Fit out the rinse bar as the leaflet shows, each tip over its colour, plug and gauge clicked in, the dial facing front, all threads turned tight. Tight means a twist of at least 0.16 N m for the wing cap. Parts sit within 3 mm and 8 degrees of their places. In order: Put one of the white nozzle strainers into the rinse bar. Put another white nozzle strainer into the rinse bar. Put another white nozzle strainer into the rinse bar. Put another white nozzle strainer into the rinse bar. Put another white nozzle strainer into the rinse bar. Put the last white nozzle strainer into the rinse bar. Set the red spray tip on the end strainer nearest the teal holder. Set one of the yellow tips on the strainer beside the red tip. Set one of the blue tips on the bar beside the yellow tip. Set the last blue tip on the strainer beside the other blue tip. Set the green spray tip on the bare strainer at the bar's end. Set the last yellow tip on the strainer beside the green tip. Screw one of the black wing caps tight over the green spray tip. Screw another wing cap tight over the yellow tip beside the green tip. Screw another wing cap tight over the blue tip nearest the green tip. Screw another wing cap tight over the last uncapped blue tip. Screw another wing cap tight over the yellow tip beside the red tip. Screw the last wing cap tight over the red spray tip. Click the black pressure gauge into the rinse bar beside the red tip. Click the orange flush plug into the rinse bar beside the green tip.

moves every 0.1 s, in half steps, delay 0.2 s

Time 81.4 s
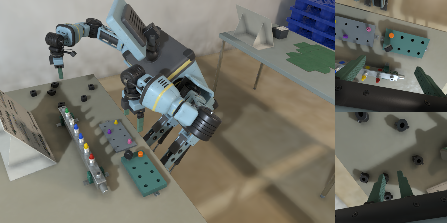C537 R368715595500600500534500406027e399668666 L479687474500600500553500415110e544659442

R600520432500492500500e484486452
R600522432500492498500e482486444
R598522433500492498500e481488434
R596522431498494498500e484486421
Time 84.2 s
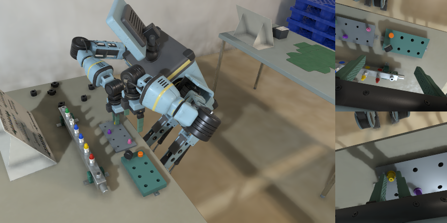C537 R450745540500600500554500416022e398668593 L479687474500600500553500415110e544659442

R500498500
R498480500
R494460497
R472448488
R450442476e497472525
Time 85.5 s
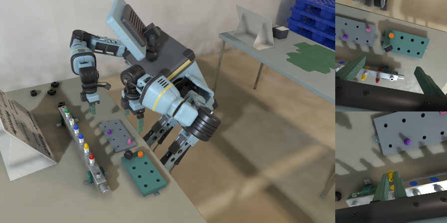C537 R422720525500600500553500415012e398660599 L479687474500600500553500415110e544659442

R429484465
R450500476
R474504487
R491502495
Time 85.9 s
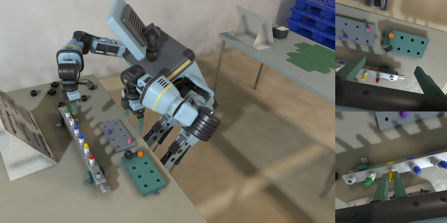C537 R404713516501600500553500415012e400660594 L479687474500600500553500415110e544659442

hold
hold
hold
hold
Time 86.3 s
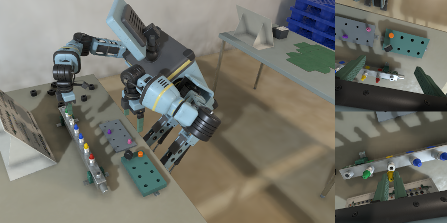C537 R401713515500600500553500415012e400661593 L479687474500600500553500415110e544659442

R502516500
R504530501
R502538502
R500534500
R500524500
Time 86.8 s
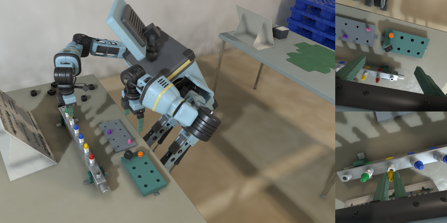C537 R401718515500600500553500415012e400663593 L479687474500600500553500415110e544659442

R500514500
hold
hold
hold
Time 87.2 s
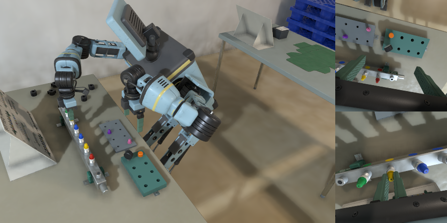C537 R401722515500600500553500415012e399665593 L479687474500600500553500415110e544659442

R500500500500502500515
hold
hold
hold
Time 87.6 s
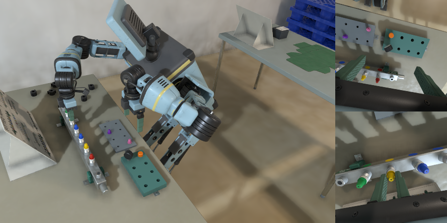C537 R401722515500600500552500415026e399665593 L479687474500600500553500415110e544659442

R500488500500502500531
R500468502500508500500
R490458519500514500500
R474460550502518500500
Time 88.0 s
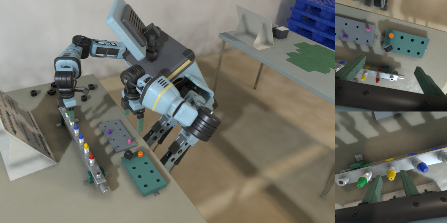C537 R401720515500600500551500414049e399665593 L479687474500600500553500415110e544659442

R460472576500518498500e477478574
R452486593500520498500
R449498602500520500500
R449504602502520500500
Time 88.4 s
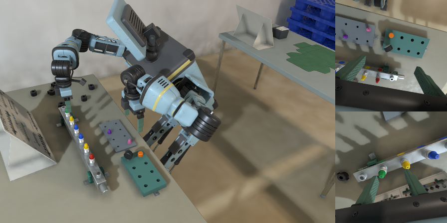C537 R396713524500600500541500409058e397660602 L479687474500600500553500415110e544659442

R449508602502520500500
R449512602500520500500e492508596
R447514602500518500500e498510593
R447516602502518500500e504512588
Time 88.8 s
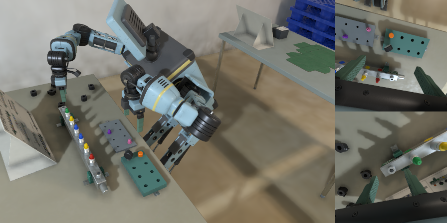C537 R385714546500600500526500404058e392661623 L479687474500600500553500415110e544659442

R449518600502520500500
R449520600500520500500
R449522600500520500500
R449524600502520500500
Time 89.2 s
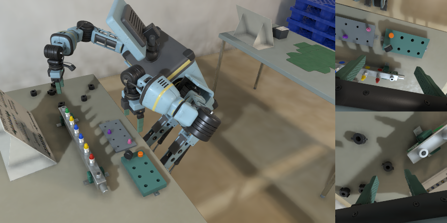C537 R372718570500600500510500401058e392664643 L479687474500600500553500415110e544659442

R449526600502520500500e521518568
R449528600500520500500e522514562
R448530598500520500500
R450534597500518500500
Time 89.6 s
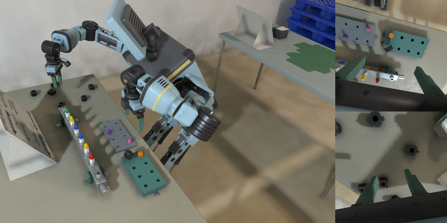C537 R360723592501600500495500400058e396669659 L479687474500600500553500415110e544659442

R452540595502518502500
R453542591502520502500
R460544576500520500500
R473544554500516500500
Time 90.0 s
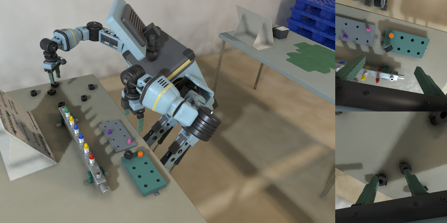C537 R351730610501600500483500401058e400674670 L479687474500600500553500415110e544659442

R484534530500510502500
R493516511
R498504502500502500500
hold
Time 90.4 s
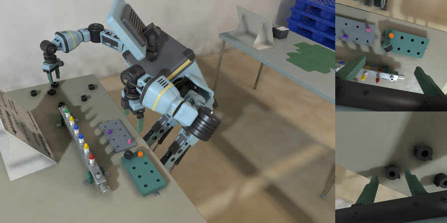C537 R344739623500600500471500404058e402678674 L479687474500600500553500415110e544659442

hold
R500516498500502500500
R497532496502506500500
R497536496
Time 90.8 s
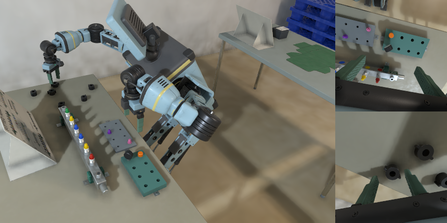C537 R344739623500600500471500404058e402679674 L479687474500600500553500415110e544659442

R498530498
R500518500
R500508500498500500468
R500502500
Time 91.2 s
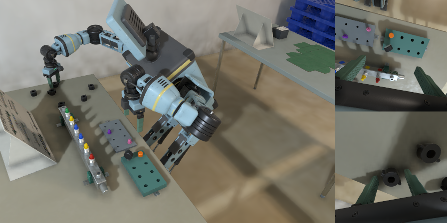C537 R344746622501600500468501405058e401680673 L479687474500600500553500415110e544659442

hold
hold
hold
hold
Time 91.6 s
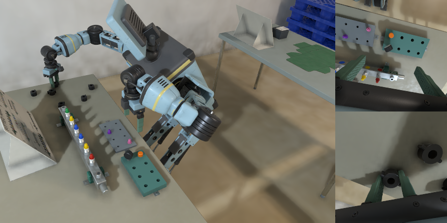C537 R344747622501600500468500405033e401681673 L479687474500600500553500415110e544659442

R500496498500498500500
R503480494500486500500e500488500
R510462483500472500500e499480496 Le500500500
R522452453500462500500
R536450425500454500500
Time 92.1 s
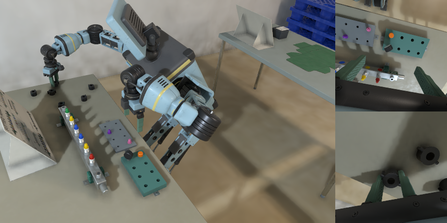C537 R344745622501600500472500404033e401680673 L479687474500600500553500415110e544658442

R544450405500452500500
R547454401500452500500
R551458398500452500500e479472450
R551460396500454500500
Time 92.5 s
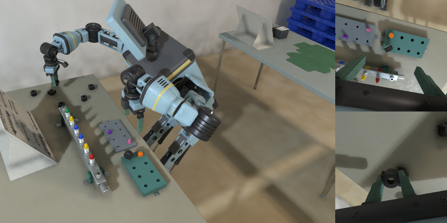C537 R352733605500600500508500400033e399676669 L479687474500600500553500415110e544659442

R551460396500452500500
R551462396500452498500
R551464394500452498500e484472425
R549464395498454500500
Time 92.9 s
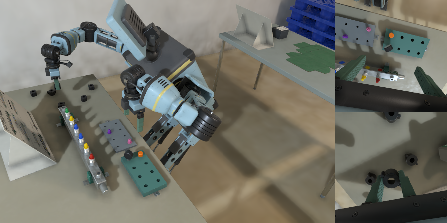C537 R362726586500600500539501408033e395670656 L479687474500600500553500415110e544659442

R551464394498452500500
R551466396500452500500
R551468396500454500500e502476407
R551468394498454500500
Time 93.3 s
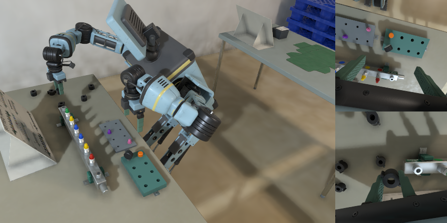C537 R375717560500600500572500431033e391665639 L479687474500600500553500415110e544659442

R549470395498452500500
R547474401500454500500
R541484416500458500500
R530492438498466500500
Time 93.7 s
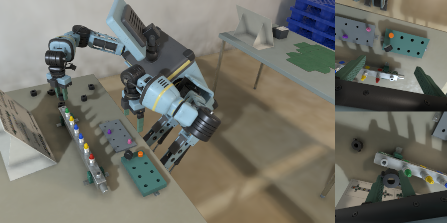C537 R386710538500600500592500460033e393661618 L479687474500600500553500415110e544659442

R516498468498480500500
hold
hold
hold
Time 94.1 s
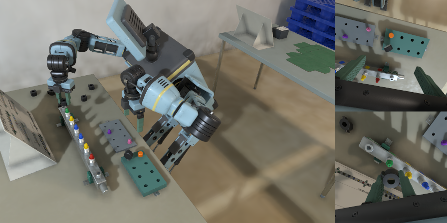C537 R392709527500600500598500480033e396661604 L479687474500600500553500415110e544659442

R502520512500502500500e495500511
R503540522500504500500
R500556518
R499564508
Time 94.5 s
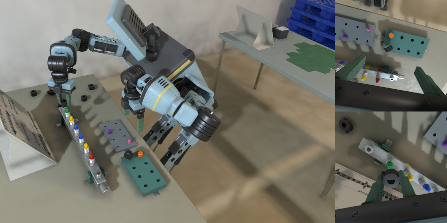C537 R392712528500600500598500479033e395661605 L479687474500600500553500415110e544659442

R500554500
R502538498
R502524500
R500516502
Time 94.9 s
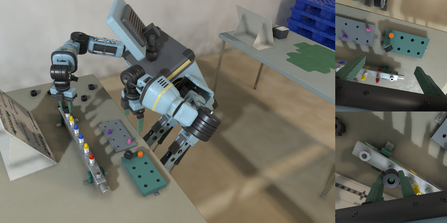C537 R392722530500600500598500478033e393667608 L479687474500600500553500415110e544659442

hold
R500504500502500500504
hold
hold
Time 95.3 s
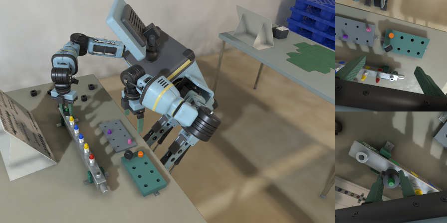C537 R392726530500600500598500478033e393668608 L479687474500600500553500415110e544659442

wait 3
R500504500500508500500
R500504500500546500500
R500504500500586500500e502492498
R500506500502606500500
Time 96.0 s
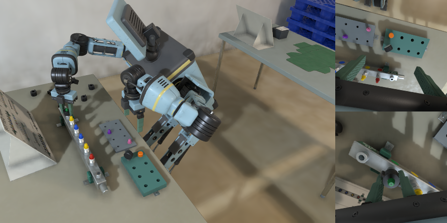C537 R392726530500600500597500476033e393668607 L479687474500600500553500415110e544659442

R500504500502610500500e504486499
R500506500500612500500
R500506500502612500500
R500504500502610500500e505484495
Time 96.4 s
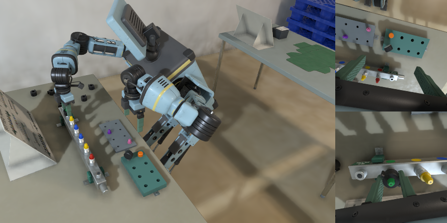C537 R392726530500600500567500425033e393666607 L479687474500600500553500415110e544659442

R500504500502610500500
R498504500502612500500
R498504500502610500500
R498504500502610500500e507480495
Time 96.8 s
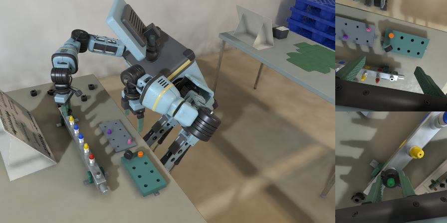C537 R392726529500600500481500402033e394663607 L479687474500600500553500415110e544659442

R498504500502612500500
R500504500502612500500
R500504500502610498500
R500504500502610498500e509482493
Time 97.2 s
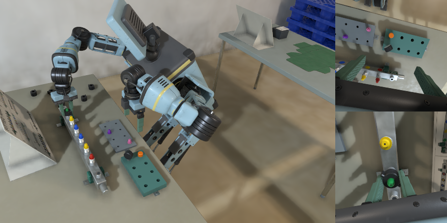C537 R392726529500600499415499447033e395660607 L479687474500600500553500415110e544659442

R500504500502610498500
R500504500502612498500
R500504500502610498500
R500504500502610500500e513476490
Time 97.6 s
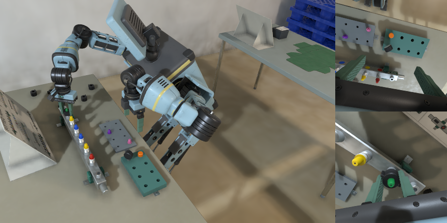C537 R392726529499600499401500515033e397656606 L479687474500600500553500415110e544659442

R500504500502610500500
R500504500500610500500
R502504500502610500500
R502504500502610500500e519474487
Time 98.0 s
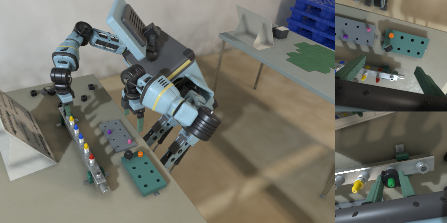C537 R391727529500600500452500588033e399651604 L479687474500600500553500415110e544659442

R502504500502610500500
R502504500502608500500
R502504500502608498500
R502504500502608498500e509492489
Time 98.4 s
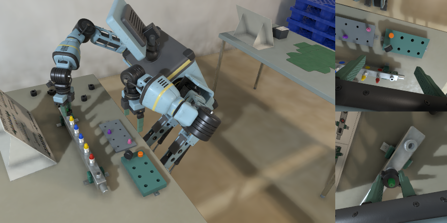C537 R391727530499600500521500598033e403646602 L479687474500600500553500415110e544659442

R502504500502602500500
R502504500502570500500
R502504498502534498525e496508499
R502504498502488498500e477530511
